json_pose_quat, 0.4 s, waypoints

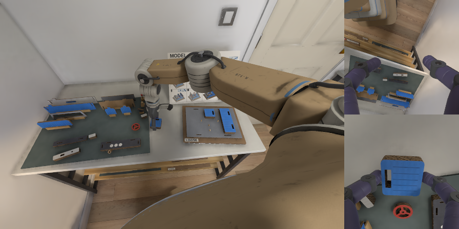R 473 -181 65, 0 0 -100, -81 58 0, 51, tips 0 -34 146, 0 34 146. L 180 299 503, 0 1 -100, 4 100 1, 60, tips 0 39 146, 0 -38 146. Base. Head -31 52. Camera 81 -38 649, 53 -33 -78, -52 -85 0
{"right": {"position": [0.473, -0.181, 0.065], "rotation": [0.001, -0.459, 0.889, -0.001], "gripper": 0.051, "thumb": [0.000, -0.034, 0.146], "index": [0.000, 0.034, 0.146]}, "left": {"position": [0.180, 0.299, 0.503], "rotation": [0.001, 0.021, 1.000, 0.003], "gripper": 0.060, "thumb": [0.000, 0.039, 0.146], "index": [0.000, -0.038, 0.146]}, "base": [0.000, 0.000, 0.000], "head": [-0.549, 0.900]}

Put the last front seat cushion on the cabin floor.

{"right": {"position": [0.426, -0.252, 0.074], "rotation": [-0.001, -0.255, 0.967, -0.001], "gripper": 0.036, "thumb": [0.000, -0.026, 0.145], "index": [0.000, 0.023, 0.145]}, "left": {"position": [0.180, 0.298, 0.503]}}
